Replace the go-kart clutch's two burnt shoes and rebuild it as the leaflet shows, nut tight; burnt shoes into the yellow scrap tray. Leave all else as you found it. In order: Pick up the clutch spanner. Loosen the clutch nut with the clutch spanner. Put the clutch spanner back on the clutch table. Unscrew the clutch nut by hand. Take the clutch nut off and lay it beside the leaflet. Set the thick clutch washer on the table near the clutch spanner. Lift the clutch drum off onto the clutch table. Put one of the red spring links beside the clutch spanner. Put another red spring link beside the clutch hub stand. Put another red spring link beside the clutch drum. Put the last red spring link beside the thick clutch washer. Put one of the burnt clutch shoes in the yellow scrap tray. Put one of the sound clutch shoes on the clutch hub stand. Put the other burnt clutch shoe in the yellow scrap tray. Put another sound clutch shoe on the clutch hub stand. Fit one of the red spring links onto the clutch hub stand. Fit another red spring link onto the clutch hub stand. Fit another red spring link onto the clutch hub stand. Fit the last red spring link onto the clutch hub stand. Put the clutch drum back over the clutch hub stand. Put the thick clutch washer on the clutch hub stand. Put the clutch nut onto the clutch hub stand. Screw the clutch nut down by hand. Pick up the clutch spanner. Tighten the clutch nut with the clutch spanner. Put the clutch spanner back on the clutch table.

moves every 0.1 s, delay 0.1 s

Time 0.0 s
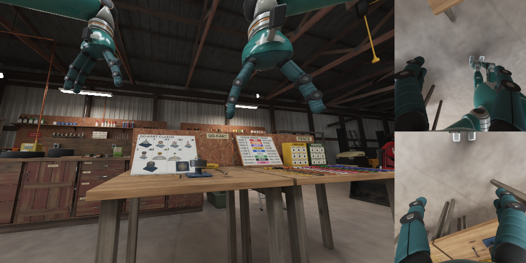C491 R534479309500600500402500519126t500425646i512574647m488574647e599434273 L432453333500600501598500480126t500575645i512426647m488426647e390430282 E511491

hold
R500497500e500503503 L500497500
R500490499e500506507 L500490499e500491498
R500482499501500500500e499503509 L500482498501500500500e500483496
R500476499e497498507 L500475498e500479497
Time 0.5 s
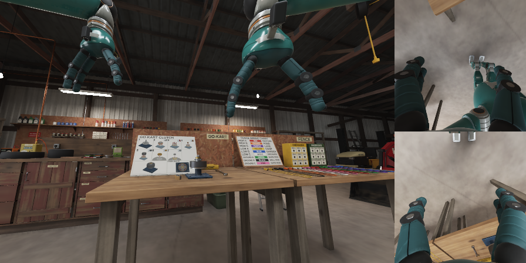C491 R534478308500600501402499519126t500425646i512574647m488574647e599439274 L432452332500600501598500480126t500575645i512426647m488426647e390430280 E511491

R500471499501500499500e495492505 L499470498501500500500e502477498
R499472499e494488502 L499472498e502476497
R499475499e495486499 L499476499501500500500e501476496
R500478499501500500500e496485497 L500477499e501478497
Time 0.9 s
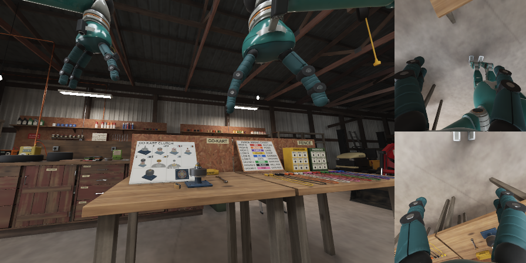C491 R534477306500600502402500519126t500425646i512574647m488574647e596446274 L431451330501600503598500480126t500575645i512426647m488426647e390431278 E511491

R500479499e496484495 L500478499e502479497
R500481500e495486494 L500481500e502480497
R500483501499500500500e493488494 L500483501e503481498
R500486502e492489492 L500486502499500500500e504481496
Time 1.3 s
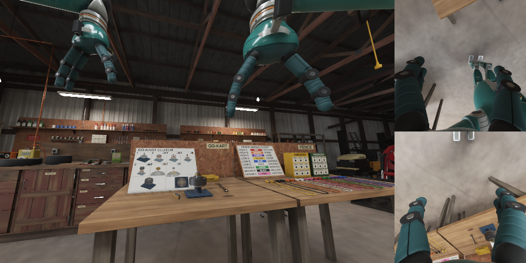C491 R534480304500600502402500519126t500425646i512574647m488574647e594452270 L431454328501600503598500479126t500575645i512426647m488426647e391434275 E511491

R500495502498500500500e493497493 L501495504e505484497
R501504503e495508500 L501504506498500500500
R501506503499500500500 L501506504
hold
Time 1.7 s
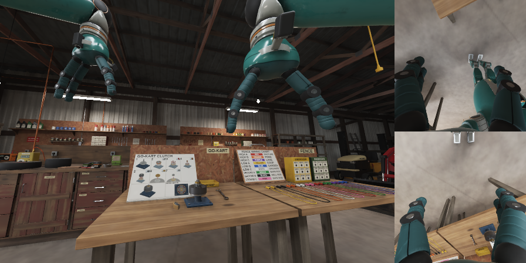C491 R534488305500600499402500519126t500425646i512574647m488574647e591461269 L431462330500600500598500479126t500575645i512426647m488426647e393438275 E511491

hold
hold
E500545
hold
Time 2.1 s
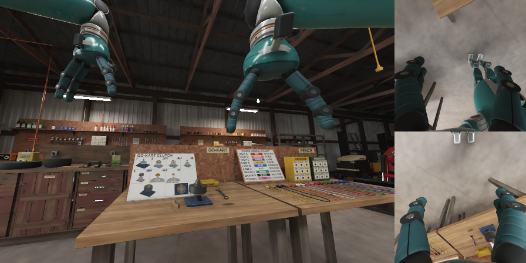C493 R534486305500600500402500519126t500425646i512574647m488574647e591459269 L431460329501600501598499479126t500575645i512426647m488426647e393437274 E511493

hold
hold
hold
hold
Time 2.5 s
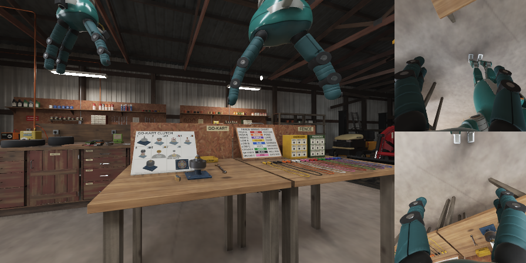C500 R534483304500600500402500519126t500425646i512574647m488574647e591456268 L431457328501600501598499479126t500575645i512426647m488426647e393434273 E511500

hold
B505500503
B513499508
L500500502 B521499514
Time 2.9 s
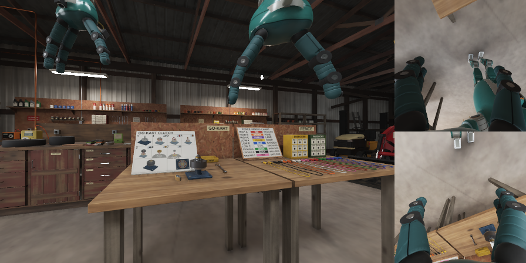C500 R534483304500600501402500519126t500425646i512574647m488574647e592456268 L431457328501600501598499479126t500575645i512426647m488426647e393434274 E511500

B529499519
B537498524
B544498529
B549498533
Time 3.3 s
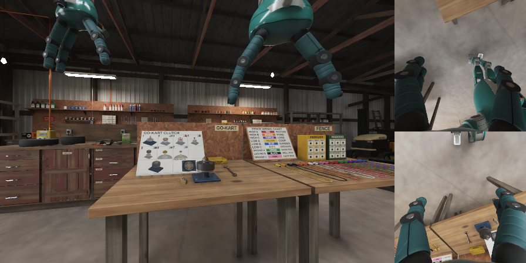C500 R534483304500600501402500519126t500425646i512574647m488574647e591456268 L431457328501600501598499479126t500575645i512426647m488426647e393434273 E511500

B555498537
B560498539
B564498542
B566498544
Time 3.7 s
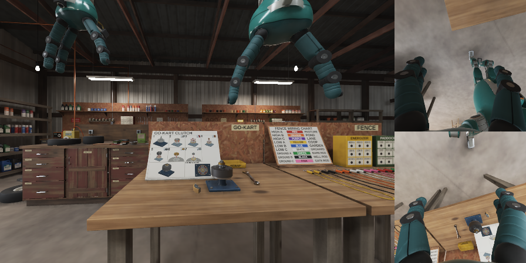C500 R534483304500600500402500519126t500425646i512574647m488574647e591456268 L431457328501600501598499479126t500575645i512426647m488426647e393434273 E511500

B568499545
B569499546
B569498546
B568498545
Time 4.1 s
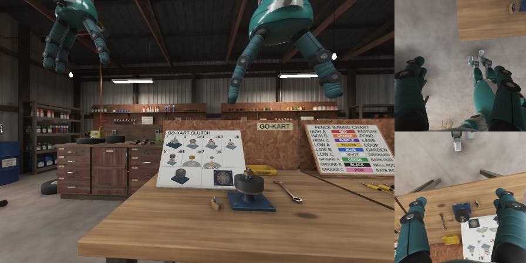C500 R534483304500600500402500519126t500425646i512574647m488574647e591456268 L431457328501600501598499479126t500575645i512426647m488426647e393434273 E511500

B566498543
B563498541
B559498540
B554499537
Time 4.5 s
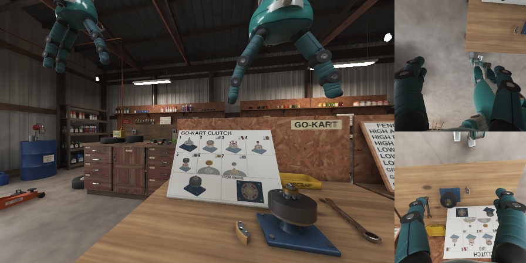C500 R534483304500600500402500519126t500425646i512574647m488574647e591456267 L431457328501600501598499479126t500575645i512426647m488426647e393434273 E511500

B548499532
B542498527
B536498523
B528498519
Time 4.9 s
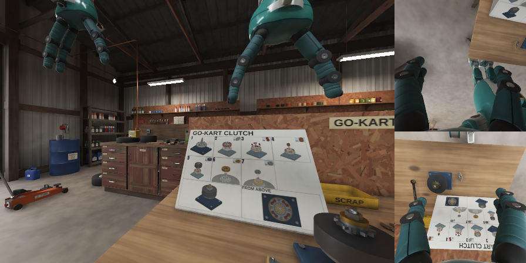C500 R534483304500600500402500519126t500425646i512574647m488574647e591456267 L431457328501600501598499479126t500575645i512426647m488426647e393434273 E511500

B519499513
B511499508
hold
hold
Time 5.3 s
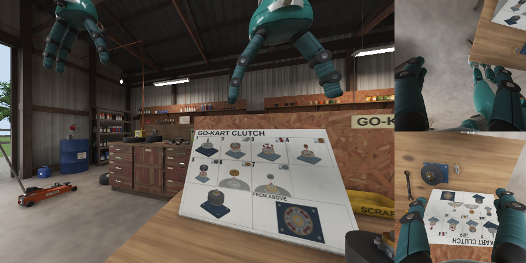C500 R534483304500600500402500519126t500425646i512574647m488574647e591456267 L431457328501600500598499479126t500575645i512426647m488426647e393434273 E511500

hold
hold
hold
E496502
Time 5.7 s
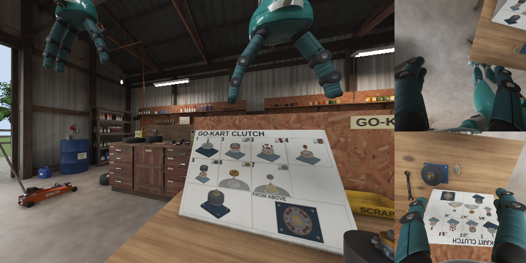C500 R534483304500600500402500519126t500425646i512574647m488574647e591456268 L431457328501600501598499479126t500575645i512426647m488426647e393434273 E511500

E479511
E450527
E416544
E387559
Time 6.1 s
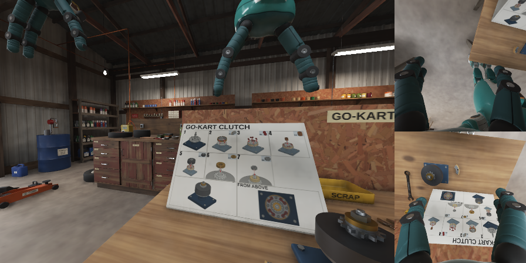C505 R520481308500600500400500502126t500425646i512574647m488574647e583454283 L414455314501600501600499497126t500575645i512426647m488426647e387432253 E501505

E369568
E363571
E372567
E395555
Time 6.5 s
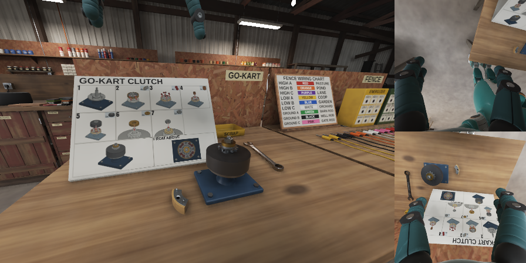C522 R473474305500600500415500447126t500425646i512574647m488574647e540447318 L381448253500600501586499552126t500575645i512426647m488426647e391425187 E469522

E428537
hold
hold
hold
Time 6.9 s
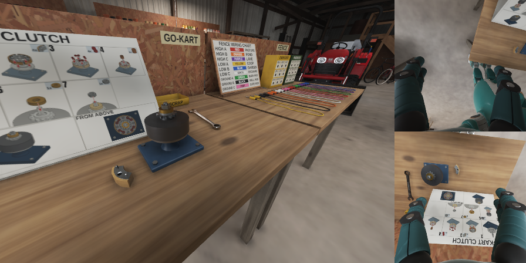C529 R455471297500600500430500428126t500425646i512574647m488574647e516444326 L379445224500600501570499571126t500575645i512426647m488426647e404422162 E454530

hold
hold
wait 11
R502499508501498500500e506495502
R505499518501495499500e514489504
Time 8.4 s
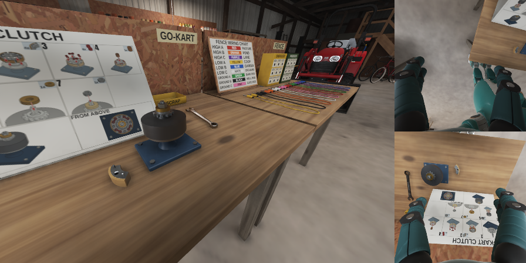C530 R455471298500600501432500427126t500425646i512574647m488574647e517443326 L379445223500600501570499571126t500575645i512426647m488426647e404422161 E454530

R508502531502491499500e522485506
R511506541504488498500e527483506
R513508547504486498500e529483506
R514509549504485499500e528486505
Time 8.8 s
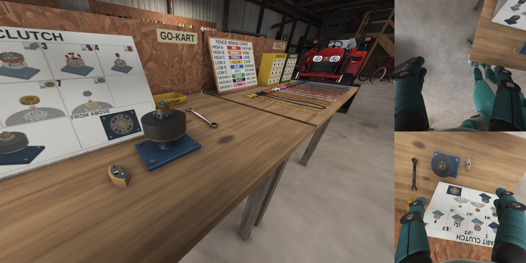C530 R459473314502600505445505417126t500425646i512574647m488574647e528436329 L379445223500600501570499571126t500575645i512426647m488426647e404422161 E454530

R514509550505486499500e524495506
R514506550505486499500e521502506
R514510549505485499500e518508508
R514507550505485500500e518507507
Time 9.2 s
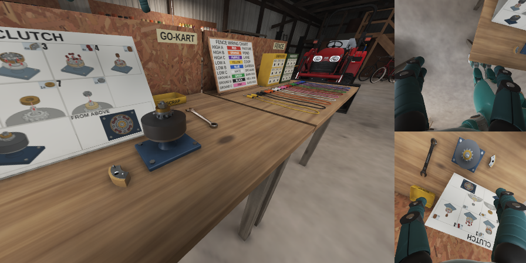C530 R465477337501599513465512407126t500425646i512574647m488574647e537436331 L379445223500600501570499571126t500575645i512426647m488426647e404422161 E454530

R515509550505485499500e517509507
R514507549505485500500e517507505
R514509549505486500500e514509505
R514507549505486501500e515507504
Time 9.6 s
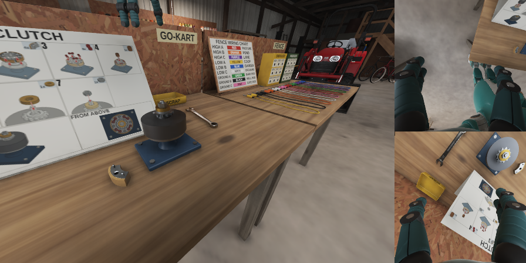C530 R471480359497598519486518403126t500425646i512574647m488574647e544440334 L379445223500600501570499571126t500575645i512426647m488426647e404422161 E454530

R515510549505485501500e514507504
R514510549505485501500e513509503
R514510549505485502500e509512504
R514512549505485502500
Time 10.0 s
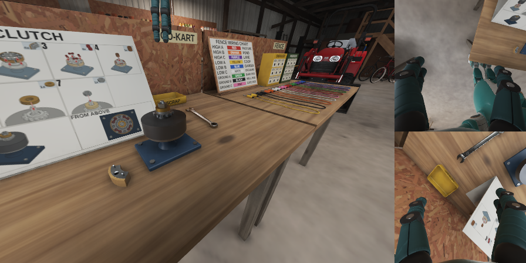C530 R477485381491597524507525403126t500425646i512574647m488574647e549444336 L379445223500600501570499571126t500575645i512426647m488426647e404422161 E454530

R514513548506484502500
R512514545506484502500
R510514534505486502500
R506512523504488502500
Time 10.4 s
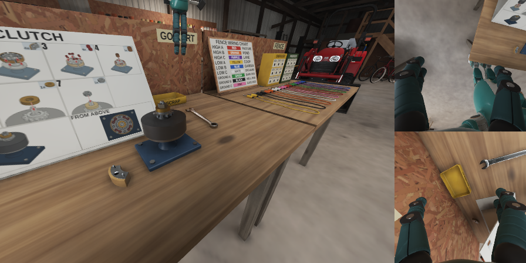C530 R482491400482594528528532410126t500425646i512574647m488574647e550450337 L379445223500600501570499571126t500575645i512426647m488426647e404422161 E454530

R503506512502493502500
hold
R500501500
hold
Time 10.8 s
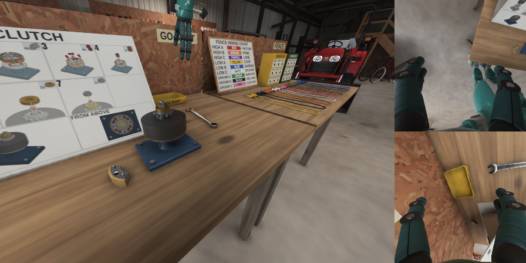C530 R483492403478593528533534412126t500425646i512574647m488574647e551451337 L379445223500600501570499571126t500575645i512426647m488426647e404422161 E454530

hold
hold
R500500499500509499500t500508500i500492500m500492500
R501501497499520499500t500512500i500488500m500488500
R501506495498530499500t500511500i500489500m500489500
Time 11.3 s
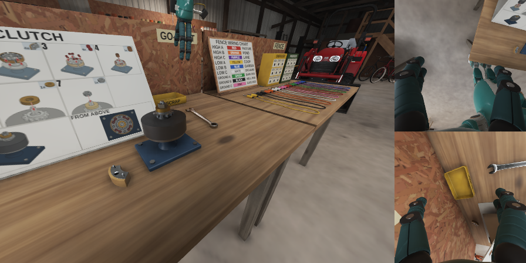C530 R483493402482594530525534409121t500430646i512568647m488568647e550451337 L379445223500600501570499571126t500575645i512426647m488426647e404422161 E454530

R502511494497538499500t500508499i500490499m500490499
R503516492497542499500t500507500i500489500m500489500e483501498
R504520491497543500500t500506500i500489500m500489500e483502498
R505522490497543501500t500506500i500488500m500488500
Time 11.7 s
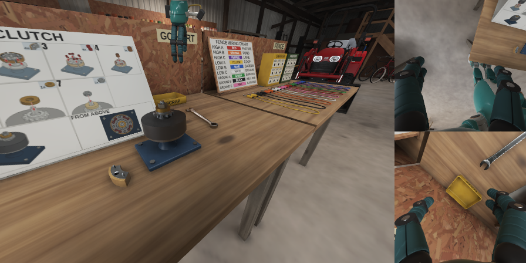C530 R485498399501595531471530409095t500442646i512554647m488554647e543452337 L379445223500600501570500571126t500575645i512426647m488426647e404422161 E454530

R505522490497543501500t500507500i500489496m500489496
R506523489497543501500t500508500i500489491m500489491
R506524489497543502500t500508500i500487485m500487485
R506523489498543503500t500509496i500488488m500488488
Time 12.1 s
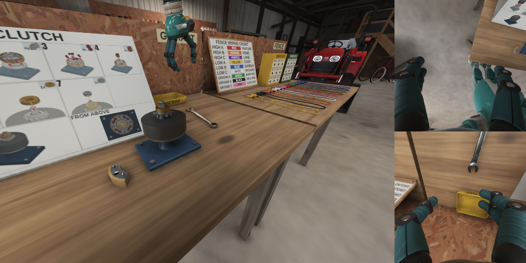C530 R488508395516597520421525444071t500450646i512538640m488538640e536457336 L379445223500600501570500571126t500575645i512426647m488426647e404422161 E454530

R507523489498543503500t500509493i500489493m500489493
R507522488498543503500t500509490i500490498m500490498e497510500
R507522488499542503500t500512487i500494499m500494499e502509501
R507521489500543503500t500510490i500496499m500496499e508510502
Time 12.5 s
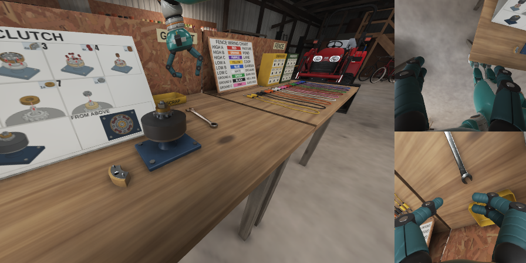C530 R491518389520598504402520503045t500463637i512525631m488525631e535462336 L379445223500600501570499571126t500575645i512426647m488426647e404422161 E454530

R508520489500543504500t500508495i500498500m500498500e514510504
R508520489501543504500t500506499i500499500m500499500e519509505
R507518489502543503500t500505500
R507518489502543503500t500504500
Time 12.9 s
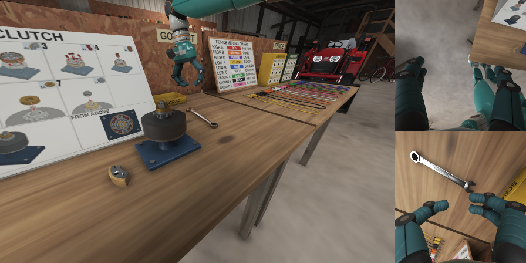C530 R494527384514599494424515563032t500473630i512522631m488522631e542466338 L379445223500600501570499571126t500575645i512426647m488426647e404422161 E454530

R507517490502543503500t500503500
R506514490503543503500
R507514490503543502500
R507513491503543502500e524499501
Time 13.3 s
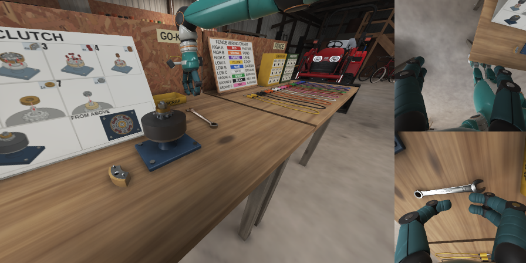C530 R496535379505600491477509597028t500477630i512522631m488522631e554469339 L379445223500600501570499571126t500575645i512426647m488426647e404422161 E454530

R506513492504543501500
R505511493504543500500
R504511493503543500500
R504511495503543500500
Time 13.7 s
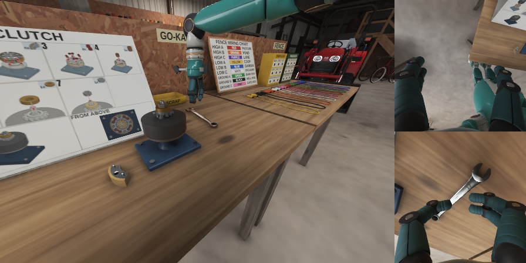C530 R499540376500600495541504591028t500477630i512522631m488522631e562468338 L379445223500600501570499571126t500575645i512426647m488426647e404422161 E454530

R503511496503540499500
R502510498503533499500e502499500
R501509499502526499500
R501505499501514499500
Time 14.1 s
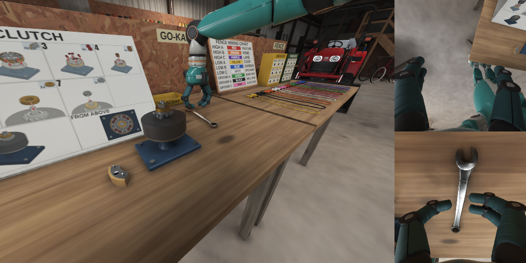C530 R500544375499600500582500557028t500477630i512522631m488522631e564469338 L379445223500600501570499571126t500575645i512426647m488426647e404422161 E454530

R500503499
hold
R500500500500500500500
hold
R500501500
R502505500500501500500
